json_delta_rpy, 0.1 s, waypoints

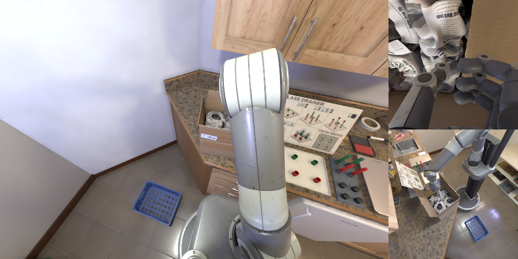R 572 81 1113, 0 0 -100, 9 -100 0, 0, tips 0 0 176, 30 14 133, 0 14 133, -30 14 133. Base. Camera 10 177 1766, 57 17 -80, 29 -96 0

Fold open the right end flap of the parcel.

{"arm": {"position": {"x": 1.0, "y": -10.1, "z": -37.8}, "rotation": {"roll": -0.1, "pitch": -0.4, "yaw": 2.2}, "thumb": {"thumb_x": 0.0, "thumb_y": -0.1, "thumb_z": 0.0}, "index": {"index_x": 0.0, "index_y": 0.1, "index_z": -0.1}, "middle": {"middle_x": 0.0, "middle_y": -0.4, "middle_z": 0.1}, "ring": {"ring_x": 0.0, "ring_y": 0.1, "ring_z": -0.1}}, "base": {"forward": 0.0, "left": 0.0, "turn_left": -0.1}}
